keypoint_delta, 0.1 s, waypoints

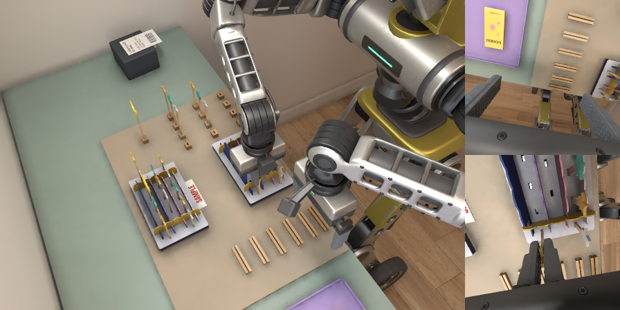R 14 825 544, 0 100 0, 89 0 47, 6. L 116 699 374, 0 100 0, -46 0 89, 110. Base. Camera 920, -4 80 60, 100 6 0

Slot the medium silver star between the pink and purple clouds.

R500481500496499498504499502 L500499500500501499501501500 B500500500
